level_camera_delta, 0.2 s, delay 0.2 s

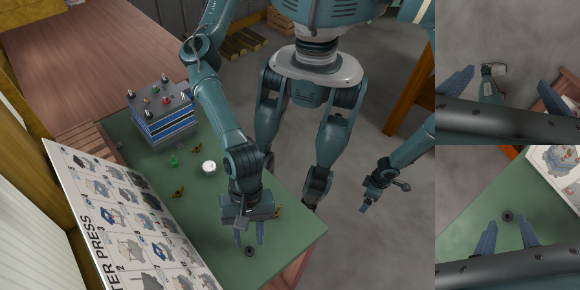R 25 631 262, 3 94 -34, -100 0 -9, 37. L 521 1037 582, 0 100 1, -61 1 -80, 110. Camera 1533, -5 75 65, 100 7 0

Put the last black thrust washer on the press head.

R501521492500499500500 L500500500
